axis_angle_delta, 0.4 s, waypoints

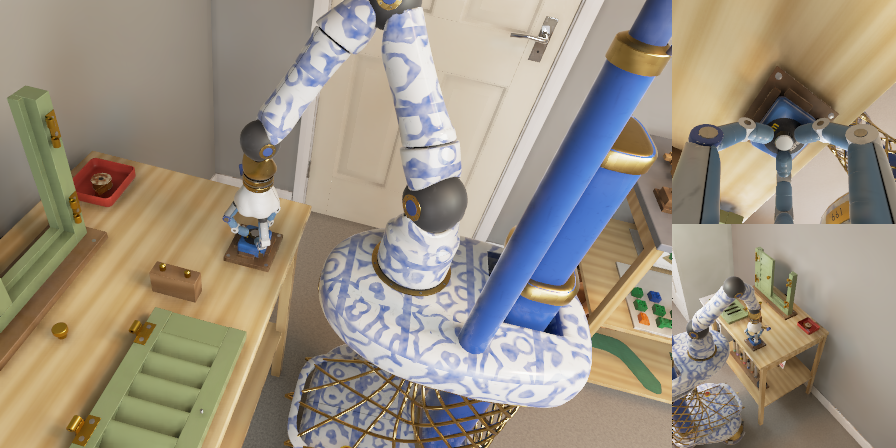R 390 -42 42, 1 -2 -100, -100 -7 -1, 27, tips 0 -21 132, 18 11 132, -19 11 133. Base. Camera 192 709 823, 3 -73 -68, -97 -17 14

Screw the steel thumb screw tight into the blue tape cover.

position: 0.0 0.0 0.0; rotation: -0.03 -0.06 -1.00 0.1; gripper: 1.4; thumb: 0.0 0.3 0.0; index: -0.7 -0.4 0.0; middle: 0.7 -0.5 0.0
base: 0.0 -0.1 0.0
